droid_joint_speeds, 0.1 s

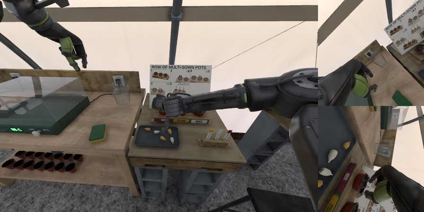R joints 113 17 -116 102 41 -52 26, 588 3 112, 73 -34 -59, 38 92 -5, 13, tips 15 27 125, 15 66 125, 7 44 71, -10 40 64, -21 39 58. L joints 123 52 -77 81 86 -99 28, 508 324 348, 0 0 -100, -100 0 0, 12, tips 15 -28 125, 15 -66 125, 6 -44 74, -10 -40 66, -22 -39 59. Torso joints 338. Base. Camera 113 6 461, 81 4 -59, 6 -100 0

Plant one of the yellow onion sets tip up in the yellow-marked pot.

[0.03, 0.56, -0.03, 0.61, -0.27, 0.47, -0.23, 0.87, 0.000, 0.000, 0.000, 0.000, 0.000, 0.000, 0.000, 0.000, 0.000, 0.000, 0.000, 0.000, 0.000, 0.000, 0.000, 0.00, 0.00, 0.00, -0.01, 0.00, 0.00, 0.00, 0.88, 0.000, 0.000, 0.000, 0.000, 0.000, 0.000, 0.000, 0.000, 0.000, 0.000, 0.000, 0.000, 0.000, 0.000, 0.000, 0.000, 0.000, 0.000, 0.00]
